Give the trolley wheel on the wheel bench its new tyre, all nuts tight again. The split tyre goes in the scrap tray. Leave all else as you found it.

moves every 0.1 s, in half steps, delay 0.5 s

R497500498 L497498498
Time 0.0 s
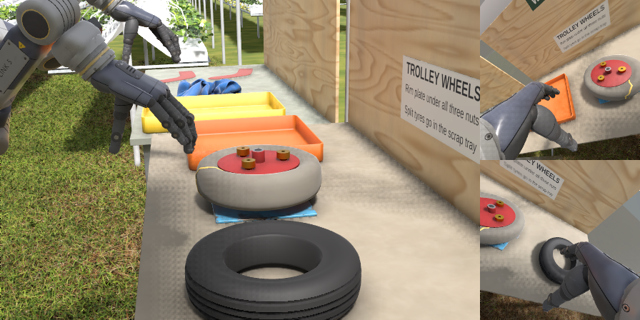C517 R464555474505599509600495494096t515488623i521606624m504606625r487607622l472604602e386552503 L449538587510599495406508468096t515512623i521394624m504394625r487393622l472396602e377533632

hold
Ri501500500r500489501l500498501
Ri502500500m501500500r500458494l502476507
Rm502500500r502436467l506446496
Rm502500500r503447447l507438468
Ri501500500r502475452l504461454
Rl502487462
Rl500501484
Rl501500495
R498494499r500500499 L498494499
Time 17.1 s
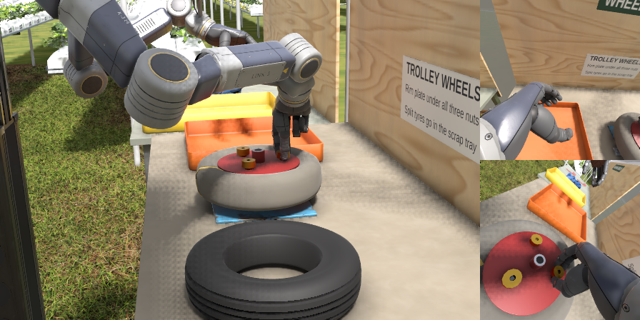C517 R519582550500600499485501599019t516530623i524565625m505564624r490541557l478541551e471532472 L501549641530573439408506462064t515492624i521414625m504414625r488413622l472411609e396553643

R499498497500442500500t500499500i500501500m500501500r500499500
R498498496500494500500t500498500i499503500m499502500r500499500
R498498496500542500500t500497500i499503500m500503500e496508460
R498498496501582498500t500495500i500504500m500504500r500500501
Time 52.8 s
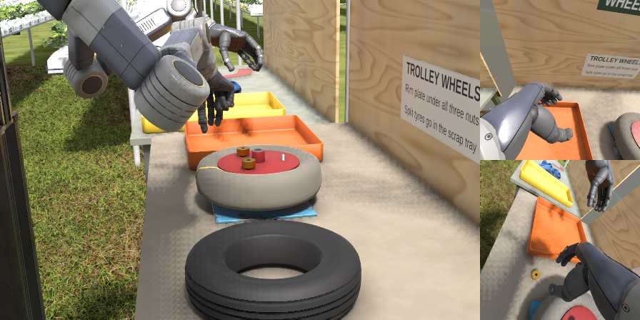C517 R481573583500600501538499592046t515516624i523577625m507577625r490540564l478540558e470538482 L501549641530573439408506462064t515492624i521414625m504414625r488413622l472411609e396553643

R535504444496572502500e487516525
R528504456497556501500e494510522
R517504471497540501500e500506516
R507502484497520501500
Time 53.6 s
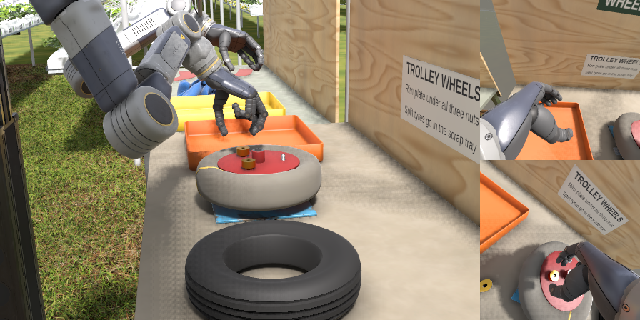C517 R497572561500600501599500510046t515516624i523577625m507577625r490540566l478539560e458549486 L501549641530573439408506462064t515492624i521414625m504414625r488413622l472411609e397553643

R497514501i500498500m500498500
R497528501498502499500t501514498i500494499m499494499r500500498l501501498
R498536499t500502500i500499500m500499500r500500501l501500500
R498536499t501512498i500493499m500493499r500500499l501500498
R498528499t499495501i500501501m500500501r500500501l500500501
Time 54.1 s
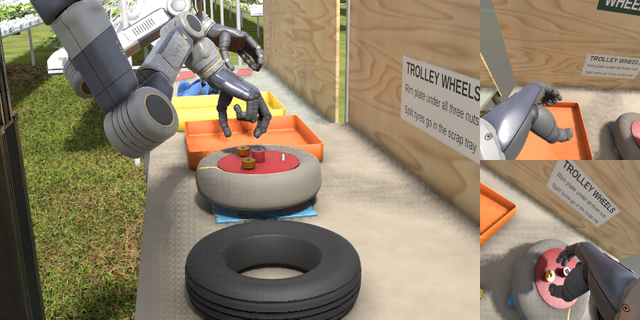C517 R499572559500600501600500497046t515517624i523577625m507577625r490540566l478539560e458550487 L501549641530573439408506462064t515492624i521414625m504414625r488413622l472411609e396553643

R498518499t499500501i500498501m500498501
R499508497t499495501i500492501m500492501l500500501
Rt500506499i500497499m500497499
Rt501519496i499492498m500491497r500500498l500500498
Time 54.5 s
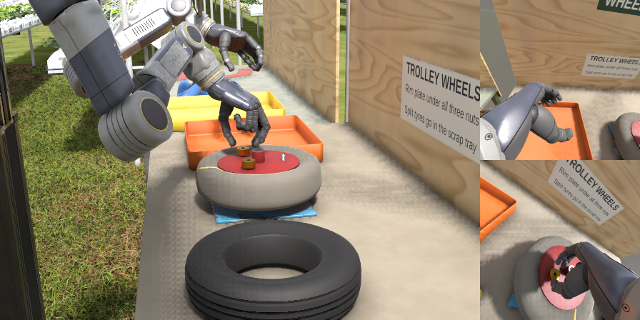C517 R499578559500600500600500496032t516526623i523572625m506573624r490540565l479539559e456551487 L501549641530573439408506462064t515492624i521414625m504414625r488413622l472411609e396553643

Rt500504500i500496500m500496500r500500501l501500500
Rt500502500i500498500m500498500r500501500
Rt501513496i499493498m499493498r500501499l500500499
Rt503526491i498489496m499489495r500500497l500500497
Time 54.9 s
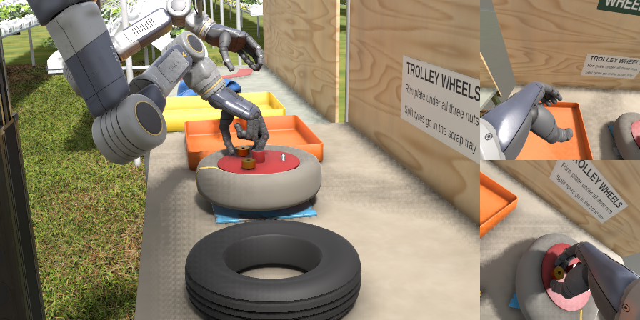C517 R499582559500600500600500496028t515524624i523567626m506567626r490540566l479539560e453552486 L501549641530573439408506462064t515492624i521414625m504414625r488413622l472411609e396553643

R497498498500496500500t503528489i498488496m499488494r500500497
R496498495501476498500t503529489i499486496m500486495r500500497l501501497e500492472
R496498495501450498500i499485495m500486494r500500497
R499496497500420500500l501501498e511460418
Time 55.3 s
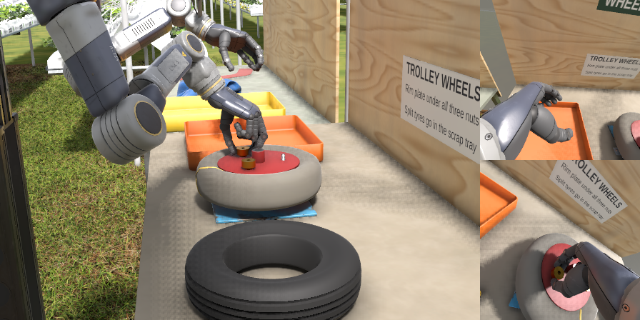C517 R499582559500600500600500496022t515527624i523564625m506565625r490540566l479539559e453552486 L501549641530573439408506462064t515492624i521414625m504414625r488413622l472411609e396553643

R499496497499396502500r500500497l500500498
R501496498502394501500
R501496498502402501500t502528489r500501497l500500498e560402434
R500494500502410501500
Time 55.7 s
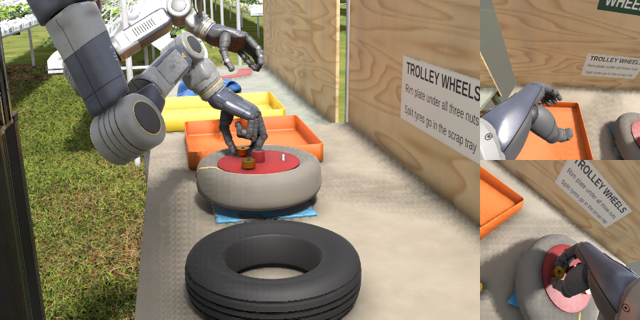C517 R498582559500600500600500504019t516530624i523564625m506564624r490540562l479539556e453551484 L501549641530573439408506462064t515492624i521414625m504414625r488413622l472411609e397553643

R500494500500416500500
R499494502502420501500r499501498l500501499
R499496502502420501500
R499496502503418499500
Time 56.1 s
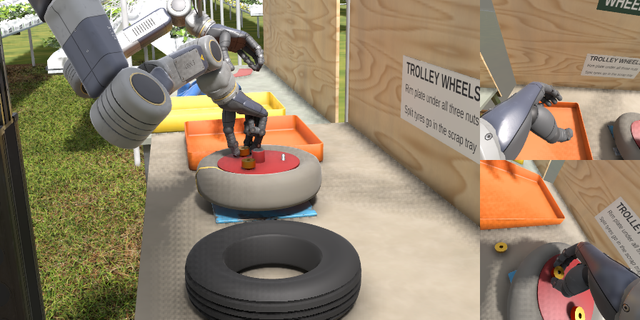C517 R498582559500600499568501573019t516530624i525563625m506564625r490540559l479540553e458539466 L501549641530573439408506462064t515492624i521414625m504414625r488413622l472411609e396553643

R497496501503416499500
R497496501500406500500
R498498499500390500500
R500498500500382500500e556480605
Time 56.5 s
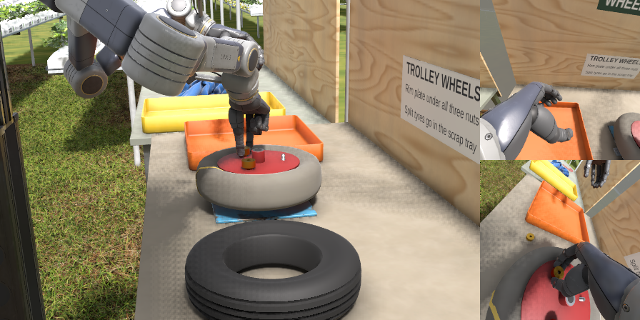C517 R499582559500600499512501599019t516530624i525563625m506564625r490542557l479541552e472519460 L501549641530573439408506462064t515492624i521414625m504414625r488413622l472411609e396553643

R500498500500380500500
R498498499500380500500e542468621
R498498499500380500500t502526490m499487495r500501500l500501499
R498498499500398500500t501513496i498493498m500494498e517472596
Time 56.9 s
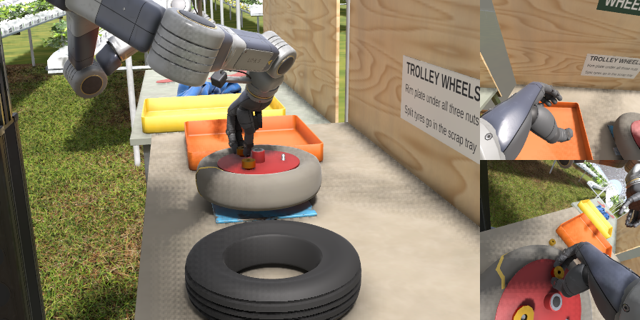C517 R499582559500600500456501590019t516530624i525563625m506564625r490542556l478541551e479518469 L501549641530573439408506462064t515492624i521414625m504414625r488413622l472411609e396553643

R498498499500424500500t500499500i500501500m501500500r500499500l500500501
R498500499499468497500t500498500i500502500m500502500r500499500l500499501
R499500497499518497500t499497500i500502500m500503500
R500500496501564498500t499497500i500503500m500504500e496514451
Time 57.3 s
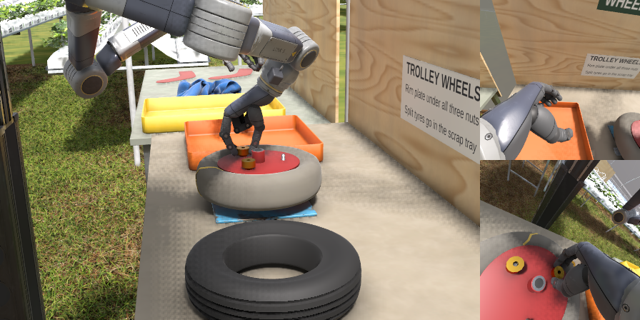C517 R499582559500600500403500522019t516530624i525563625m506564625r490542556l478541551e490513493 L501549641530573439408506462064t515492624i521414625m504414625r488413622l472411609e396553643

R499500495500598500500t499494500i500506500m500506500r500499502l501500502
R498498496500614500500i499507500r500499504e476528395
R497498498500618500500i499504500l501498505
R497498498500618500500r500500506e454526386
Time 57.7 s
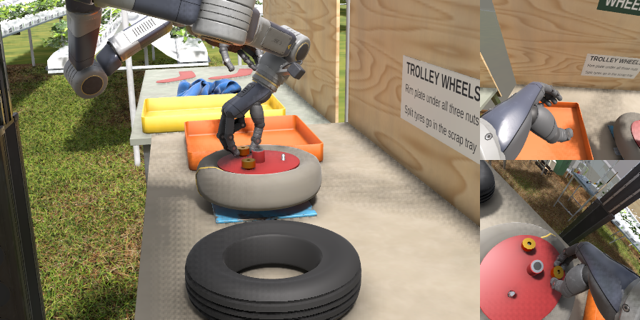C517 R499582559500600500404500471023t517527624i525566625m506566625r490541556l478541552e492509507 L501549641530573439408506462064t515492624i521414625m504414625r488413622l472411609e396553643

R496498500501618498500i500499500r500500505l500500503
R496498500501610498500r500500504l500500502e449510409
R498496499503596499500l500500502
R498498499502588501500r500500502l501499502
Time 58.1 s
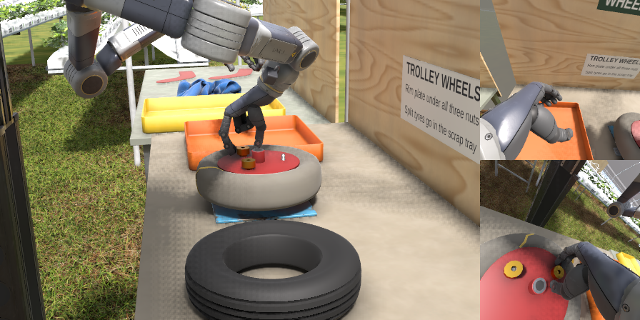C517 R499582559500600499405500532033t515523624i525571625m506571625r490541558l478541553e489514490 L501549641530573439408506462064t515492624i521414625m504414625r488413622l472411609e396553642

R497500501500584500500e461524468
R498498499500580500500
R498498499500580500500e455556494
R498500496500584500500
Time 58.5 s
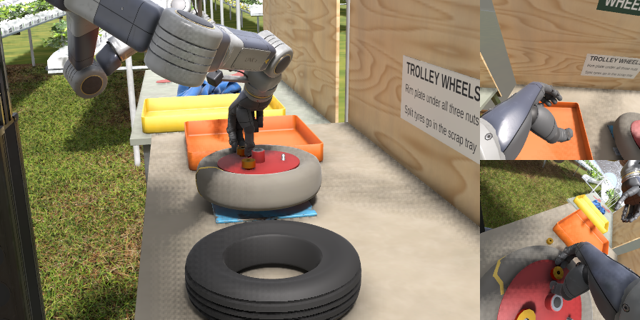C517 R499582559500600499472501596035t515521624i524572625m506572625r490540565l478540558e478518468 L501549641530573439408506462064t515492624i521414625m504414625r488413622l472411609e396553643

R498500496500592500500
R498502496498600499500t500506500i500493500m500494500
R498502499498610499500t500503500i500497500m500498500
R497502501498608499500t501510499i499495499m500495499r500500498l500500499e469572600
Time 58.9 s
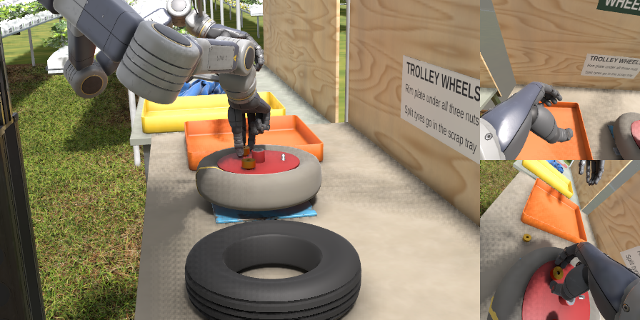C517 R499581559500600500526500597035t515521624i524572625m506572625r490540566l479539559e470522460 L501549641530573439408506462064t515492624i521414625m504414625r488413622l472411609e396553643

R496504500498586499500t500503500i500495500m500496500r500500499l500500501
R497504498498548499500r500500501
R498504496497496501500t500497501m500499501r500500501l500500501
R499502495497450501500t500507499i499498499m500497499l500500499e506480450
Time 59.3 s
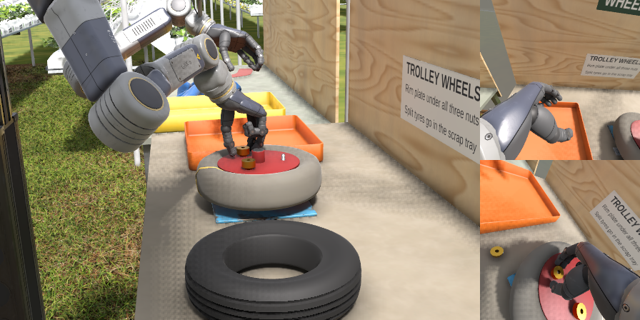C517 R498581559499600501586500551030t515524624i524569626m506569625r490540566l479539559e457541467 L501549640530573439408506462064t515492624i521414625m504414625r488413622l472411609e396553643

R500498493500412500500t502519494i498493497m500492496r500500497l501500497
R499496495500392500500t503529489i498487495m499487494e538424401
R499496497500394500500t502528489i498486495r500500497l501501497
R503494499500400500500t501527490i498484495m500486495r500500497l501500497
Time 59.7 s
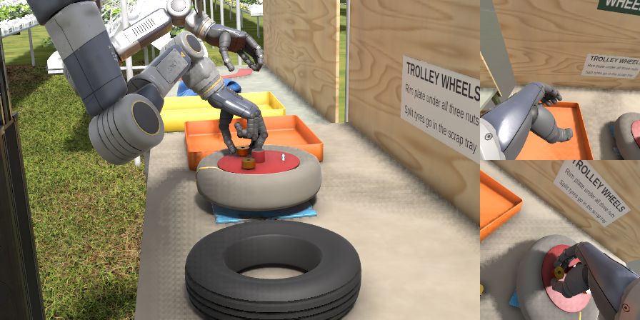C517 R498582559500600501600500503023t515527624i524564626m506566625r490540566l479539560e453552484 L501549641530573439408506462064t515492624i521414625m504414625r488413622l472411609e396553643

R502494501500408500500r500500497
R502494501502416501500r500500497l500500498
R499494502502420501500t501528489r500500497l500500498
R499496502503420499500
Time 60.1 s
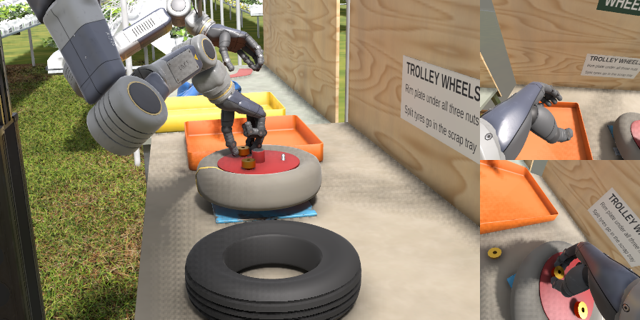C517 R498582559500600499577500564019t517530623i524564625m506565624r490540564l479539557e456542469 L501549640530573439408506462064t515492624i521414625m504414625r488413622l472411609e396553643

R497496501503416499500m499487494r500501497l500501498
R497496501502412501500
R500498500500400500500
R500498500500386500500e554484593
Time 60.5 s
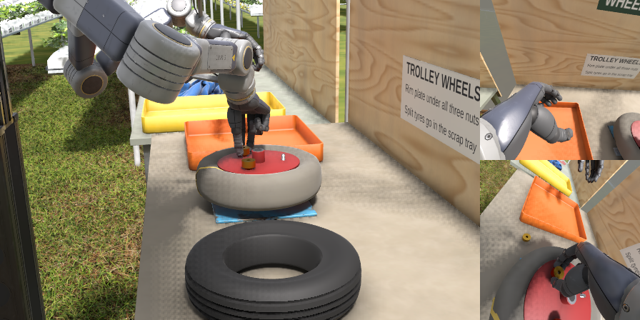C517 R499582559499600499521501598019t517530624i524563625m507564625r490540560l479539554e470522460 L501549641530573439408506462064t515492624i521414625m504414625r488413622l472411609e396553643

R500498500500380500500t501528489r499501499l500501499
R500498500500380500500e547470616
R500498500500382500500
R500498500501386498500t500521492i498489496m500490496e523468609
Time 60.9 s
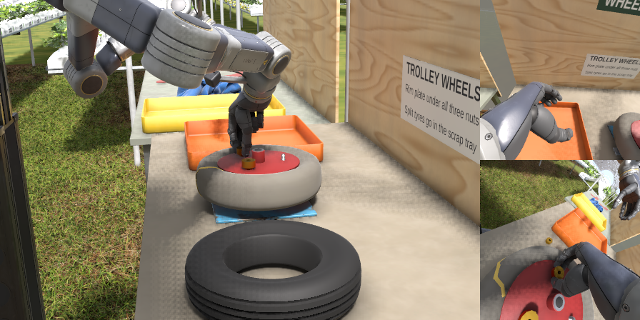C517 R499582559500600499458500591019t516530624i524563625m506564625r490541557l479540552e478518467 L501549641530573439408506462064t515492624i521414625m504414625r488413622l472411609e396553643

R498500499501406498500t500507498i499496499m500497499
R498500499498434499500t500499500i500501500m500501500
R498500499498464499500t500498500i500502500m500502500
Rt499497500i500503500m500503500
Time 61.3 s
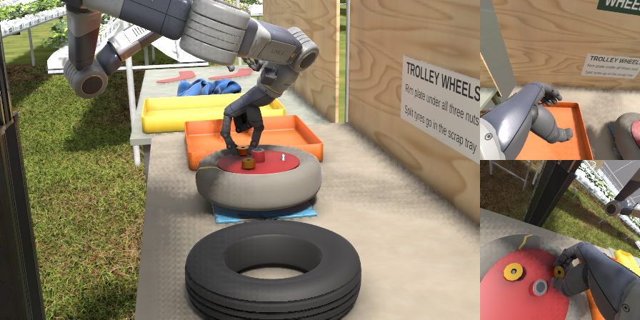C517 R499582559500600500403500525019t516530624i524563625m506564625r490541557l478541551e489514489 L501549641530573439408506462064t515492624i521414625m504414625r488413622l472411609e396553643

Rt499496500i500504500m500504500
Rt499494500i500507500m500506500r500500503l500500503
Rt499495500i500505500r500499504l500499503
Rt499497500r500499508l501498506
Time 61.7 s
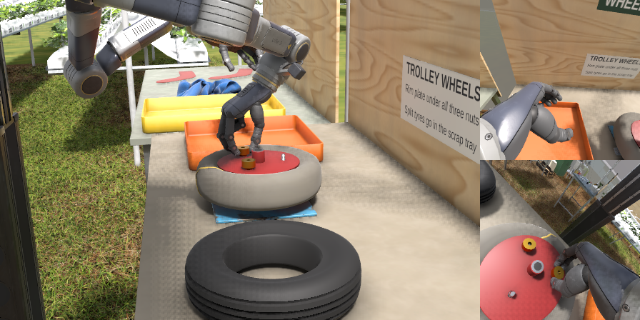C517 R499582559499600500406499465022t517528624i524565625m506565625r490541557l478541551e492510507 L501549641530573439408506462064t515492624i521414625m504414625r488413622l472411609e396553642

R499500497
Rl500500503
R498500496r500500502l500500502
R498500496i499500500
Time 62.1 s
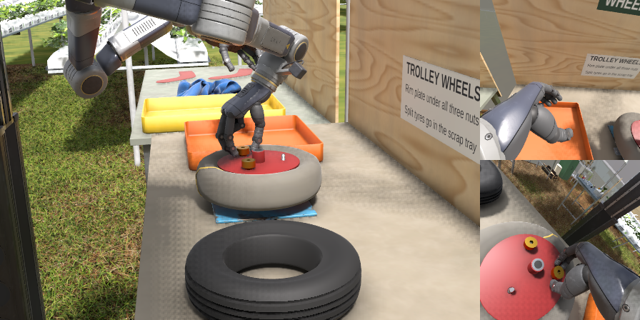C517 R499582559499600500407499462030t516524624i524569625m506569625r490541557l478541552e492509508 L501549641530573439408506462064t515492624i521414625m504414625r488413622l472411609e396553643

Rr500500501
Rl501500501
R499498497500512500500
R499498497500534500500e500502477
R498498496501564498500
